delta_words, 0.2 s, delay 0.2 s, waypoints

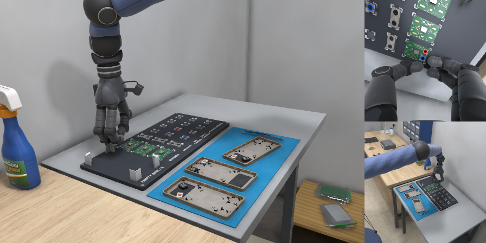R -191 368 831, 1 100 0, -27 0 -96, 8, tips 0 -16 159, 15 14 159, -15 14 161. Base. Camera 407, -1 36 93, 100 4 0

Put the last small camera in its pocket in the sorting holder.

R right 22 down 9 near 6 tipaway 0 close 1t500500500i500501500m500500500
